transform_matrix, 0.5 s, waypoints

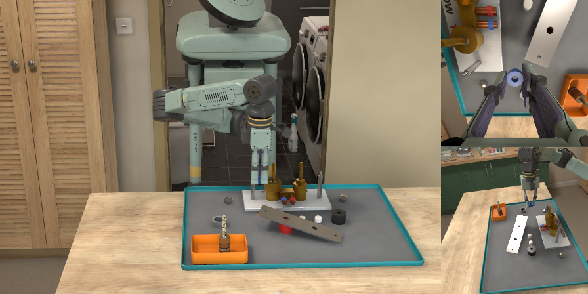R 715 43 135, 1 0 -100, 100 0 1, 23. Base. Camera 2307 -104 879, -92 2 -38, 3 100 0
matrix: -0.005 1.000 0.010 0.715 1.000 0.005 -0.002 0.043 -0.002 0.010 -1.000 0.135; gripper: 0.023
base: 0.000 0.000 0.000

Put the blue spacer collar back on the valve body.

matrix: -0.005 1.000 0.001 0.623 1.000 0.005 0.003 0.093 0.002 0.001 -1.000 0.160; gripper: 0.000
